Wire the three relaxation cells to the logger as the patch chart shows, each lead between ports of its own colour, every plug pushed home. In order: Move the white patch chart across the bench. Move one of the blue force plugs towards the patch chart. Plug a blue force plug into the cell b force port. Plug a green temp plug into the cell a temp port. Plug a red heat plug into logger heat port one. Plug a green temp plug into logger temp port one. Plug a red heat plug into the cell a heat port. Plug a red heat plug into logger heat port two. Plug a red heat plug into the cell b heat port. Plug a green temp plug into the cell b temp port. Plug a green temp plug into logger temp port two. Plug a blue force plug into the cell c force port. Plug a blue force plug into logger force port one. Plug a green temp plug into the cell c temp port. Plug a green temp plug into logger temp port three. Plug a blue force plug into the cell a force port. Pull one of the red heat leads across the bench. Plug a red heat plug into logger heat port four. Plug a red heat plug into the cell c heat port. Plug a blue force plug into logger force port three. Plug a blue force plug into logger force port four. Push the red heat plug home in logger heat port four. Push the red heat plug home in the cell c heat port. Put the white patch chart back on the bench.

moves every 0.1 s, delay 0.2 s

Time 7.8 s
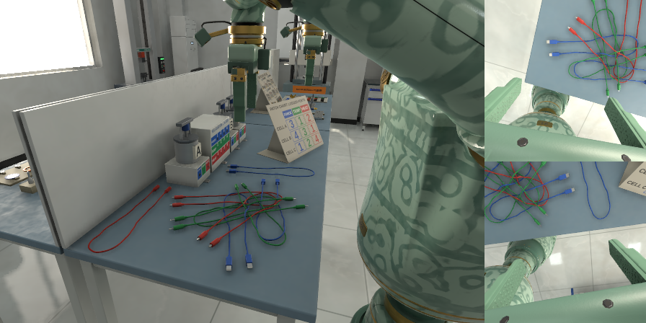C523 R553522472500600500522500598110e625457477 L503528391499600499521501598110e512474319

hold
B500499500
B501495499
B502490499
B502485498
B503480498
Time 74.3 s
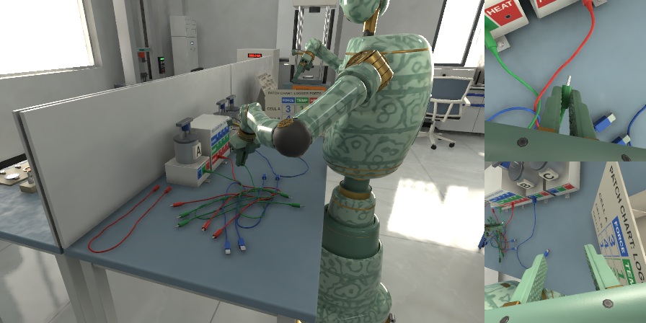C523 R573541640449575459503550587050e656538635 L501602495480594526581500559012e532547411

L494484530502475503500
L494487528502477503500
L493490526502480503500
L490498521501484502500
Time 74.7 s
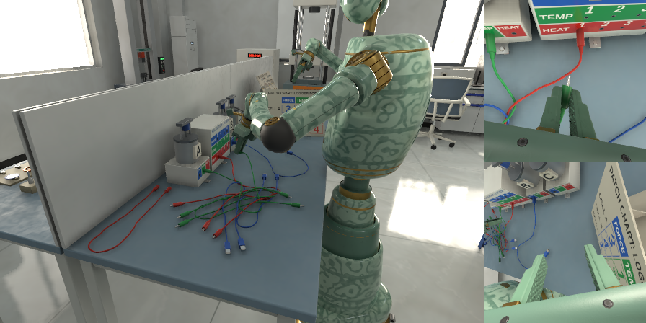C523 R573541640449575459503550587050e656538635 L498595508468592520554500584012e525549425

L487506515501489502500
L485511510501494501500
L485513507
L487510505
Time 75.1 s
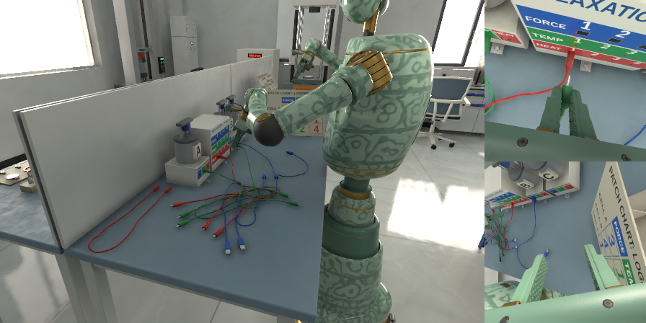C523 R573541641449575459503550587050e656538635 L493594517460591513532500595012e522550438

L491505503
L495502502
L497500501
hold
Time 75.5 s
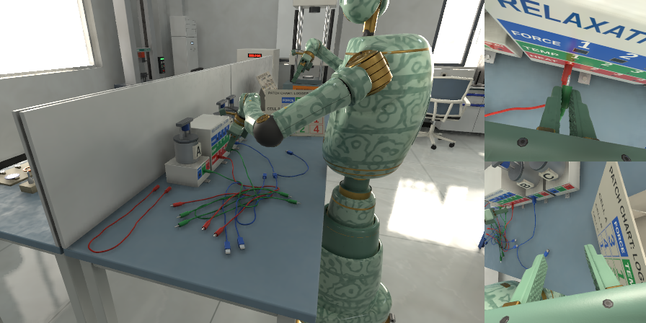C523 R573541641449575459503550587050e656538635 L488598520460591512530500595012e522552441

L499499500
hold
hold
L499499500
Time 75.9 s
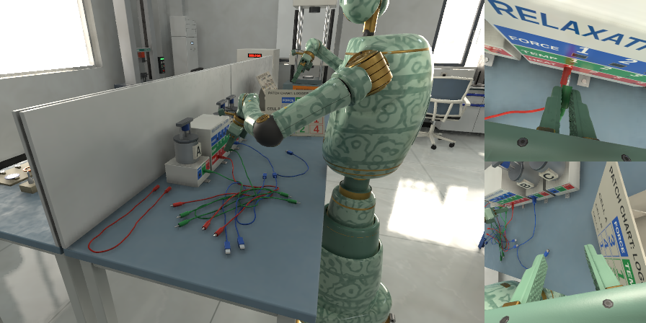C523 R573541641449575459503550587050e656538635 L487599520460591513530500595012e522552442

L498499501
L496500501499500500500
L495500501
L495499502
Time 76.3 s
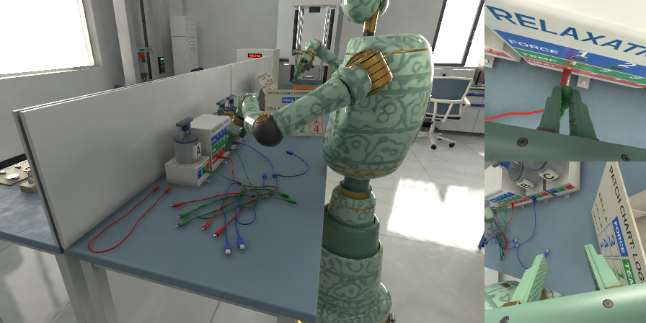C523 R573541641449575459503550587050e656538635 L486599520460591513530500595012e522552442

L495499502
L496500501
L496500501
L497499501
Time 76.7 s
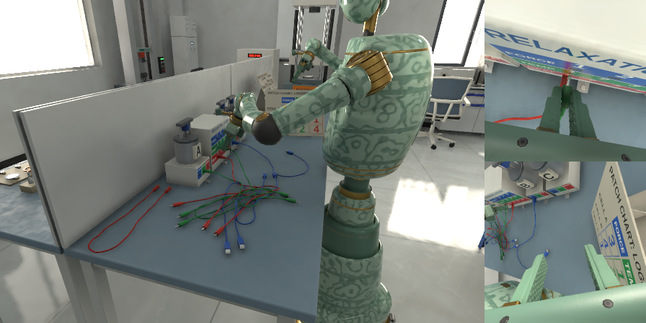C523 R573541641449575459503550587050e656538635 L484599521460591512530501595012e521551443

hold
hold
hold
L498500501
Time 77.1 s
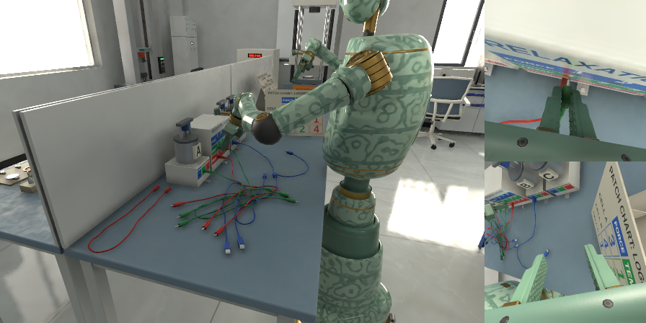C523 R573541641449575459503550587050e656538635 L483599521460591512530501595012e521551444

L497500501
L495500502
L492500502
L491500503
